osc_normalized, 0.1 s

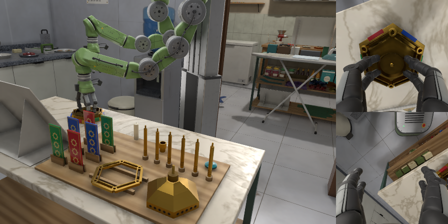R 451 -285 1001, 0 0 -100, 0 100 0, 126, tips 18 -74 147, 18 74 147, -18 74 147, -18 -74 147. L 554 44 865, -1 0 -100, -30 95 1, 51, tips 19 33 146, 18 -34 146, -18 -33 146, -18 34 146. Base. Camera 716 1288 1315, -41 -84 -35, -90 43 3

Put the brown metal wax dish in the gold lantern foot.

[0.000, 0.000, 0.000, 0.000, 0.000, 0.000, -1.00, 0.000, 0.000, 0.000, 0.000, 0.000, 0.000, 0.000, 0.000, 0.000, 0.000, 0.000, 0.000, 0.002, 0.002, -0.018, 0.000, 0.000, 0.000, 0.42, 0.000, 0.000, 0.000, 0.000, 0.000, 0.000, 0.000, 0.000, 0.000, 0.000, 0.000, 0.000, 0.000, 0.000, 0.000]
